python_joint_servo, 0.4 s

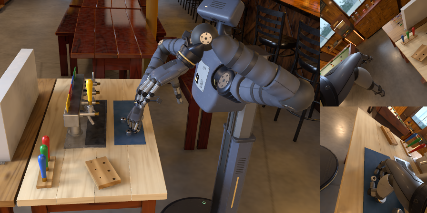R joints 43 70 -92 113 62 -20 -13, 355 -234 -5, 0 0 -100, 50 87 0, 14, tips 17 26 106, 17 67 107, 6 43 74, -10 40 66, -21 39 59. L joints 27 110 6 107 108 -80 18, 402 440 528, 0 0 -100, -100 0 0, 96, tips 15 12 123, 21 -106 124, 4 -106 125, -13 -107 122, -28 -104 102. Torso joints 770. Base. Camera 609 1285 969, -21 -86 -47, -98 20 6
right.servo_j([0.749, 1.228, -1.599, 1.978, 1.079, -0.343, -0.228])
right.gripper.move(0.014)
right.move_thumb(0.017, 0.026, 0.106)
right.move_index(0.017, 0.067, 0.107)
right.move_middle(0.006, 0.043, 0.074)
right.move_ring(-0.010, 0.040, 0.066)
right.move_little(-0.021, 0.039, 0.059)
left.servo_j([0.479, 1.928, 0.106, 1.868, 1.890, -1.404, 0.320])
left.gripper.move(0.096)
left.move_thumb(0.015, 0.012, 0.123)
left.move_index(0.021, -0.106, 0.124)
left.move_middle(0.004, -0.106, 0.125)
left.move_ring(-0.013, -0.107, 0.122)
left.move_little(-0.028, -0.104, 0.102)
torso.move(0.770)
base.move(0.000, 0.000, 0.000)

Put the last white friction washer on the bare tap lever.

right.servo_j([0.747, 1.228, -1.600, 1.976, 1.078, -0.343, -0.228])
right.gripper.move(0.007)
right.move_thumb(0.018, 0.031, 0.106)
right.move_index(0.018, 0.062, 0.108)
left.servo_j([0.477, 1.931, 0.108, 1.869, 1.892, -1.403, 0.322])
